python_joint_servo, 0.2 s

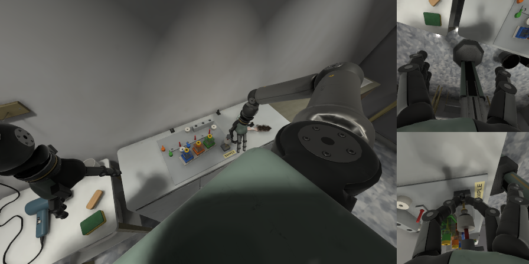R joints 79 83 -122 89 -45 14 -69, 352 -520 72, 1 26 -96, -97 23 6, 7, tips 0 -14 145, 23 87 141, 0 11 147, -23 85 141. L joints 122 33 -107 131 -73 21 -83, 392 123 381, 0 0 -100, 0 -100 0, 126, tips 0 76 145, 23 -74 147, 0 -74 147, -23 -74 147. Torso joints 882. Base. Head -39 53. Camera 113 -49 800, 46 -38 -80, -63 -78 0
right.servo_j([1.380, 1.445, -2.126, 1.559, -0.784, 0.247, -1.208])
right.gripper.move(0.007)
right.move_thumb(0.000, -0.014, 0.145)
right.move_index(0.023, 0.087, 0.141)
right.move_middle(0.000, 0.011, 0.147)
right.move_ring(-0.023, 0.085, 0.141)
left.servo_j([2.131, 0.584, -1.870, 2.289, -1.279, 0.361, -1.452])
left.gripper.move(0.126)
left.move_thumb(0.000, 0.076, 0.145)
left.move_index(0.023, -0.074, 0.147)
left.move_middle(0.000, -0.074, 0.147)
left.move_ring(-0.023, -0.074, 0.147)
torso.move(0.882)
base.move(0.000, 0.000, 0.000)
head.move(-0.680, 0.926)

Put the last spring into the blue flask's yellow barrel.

right.servo_j([1.482, 1.541, -2.036, 1.666, -0.980, 0.212, -1.214])
right.gripper.move(0.000)
right.move_thumb(0.000, -0.007, 0.142)
right.move_index(0.023, 0.084, 0.142)
right.move_middle(0.000, 0.001, 0.143)
right.move_ring(-0.023, 0.079, 0.145)
